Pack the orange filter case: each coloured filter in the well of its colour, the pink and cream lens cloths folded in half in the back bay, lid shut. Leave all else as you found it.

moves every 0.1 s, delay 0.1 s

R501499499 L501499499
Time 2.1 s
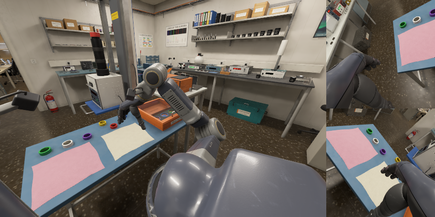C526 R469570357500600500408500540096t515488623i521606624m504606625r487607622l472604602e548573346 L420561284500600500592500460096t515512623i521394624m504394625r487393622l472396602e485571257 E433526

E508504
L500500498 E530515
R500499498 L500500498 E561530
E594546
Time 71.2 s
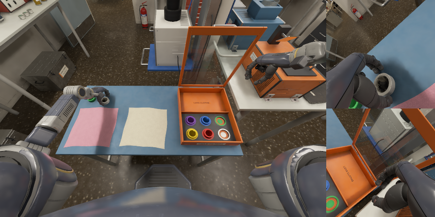C558 R598592343500600500454500589022t515528624i523565625m506565625r490540566l479539559e623584259 L405663369500600500489500401061t515491624i524415625m506415626r490460566l479461559e393603266 E500558

Lt501496500i500502500m500502500
Lt501493499i499502500m500502499r500500499l500500499
Lt501486498i499506499m500505498r500500497l500500497
Lt501485497i499509499m500508498
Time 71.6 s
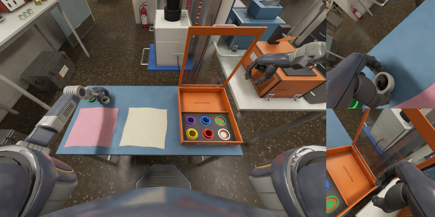C558 R598592343500600500454500589022t515528624i523565625m506565625r490540566l479539559e623584259 L405663369500600500489500401045t515481624i523421625m506421625r490460565l479461558e393603266 E500558

Lt500488498m500508499r500500497l501500497
Lt501488498i500508499r500500497l501499498
L500498499l501499498
L500490499t501487498r500500497l500500498
L501479499i499506500l500500498e493490500
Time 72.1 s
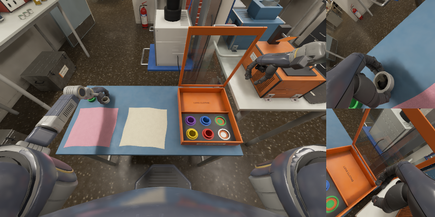C558 R598592343500600500454500589022t515528624i523565625m506565625r490540566l479539559e623584259 L405663368500600500489500401043t515481624i524423625m507422625r490460561l479460555e392602266 E500558

L512476495500501500500r500499497l500500498
L526478490500503500500
L539484486500504499500i499507499l500499498
L547490484500505499500e503505497
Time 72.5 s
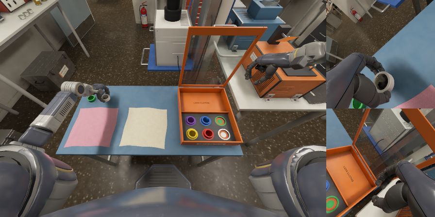C558 R598592343500600500454500589022t515528624i523565625m506565625r490540566l479539559e624585259 L411654367500600500487500401043t515481624i524423626m507422625r490459558l479460552e391600264 E500558

L551494483500505500500r499499499e504505500
L551494482500506500500
L552494482500506500500
L552494482500506500500r500498499l500499500
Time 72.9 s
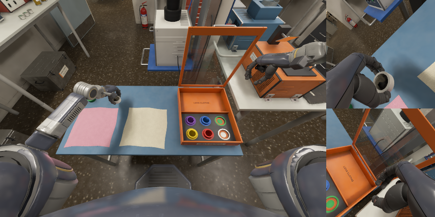C558 R598593343500600500454500589022t515528624i523565625m506565625r490540566l479539559e623585259 L435651359500600500478500402043t515481624i523423625m507422625r490459557l478459551e393605264 E500558

L552494482500506500500e509506511
L551494482500505500500e510505514
L551494482499506499500e513506516
L551494482499506499500e515506518
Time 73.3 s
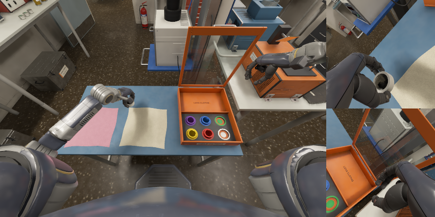C558 R598593344500600500454500589022t515528624i523565625m506565625r490540566l479539559e623585259 L458648351500600500470500405043t515481624i523423625m507422625r490457556l478458551e398608269 E500558

L550494483500506500500e517506521
L551494482500506500500e519506523
L551493482500505499500e522504525
L551493482500505500500e525503525
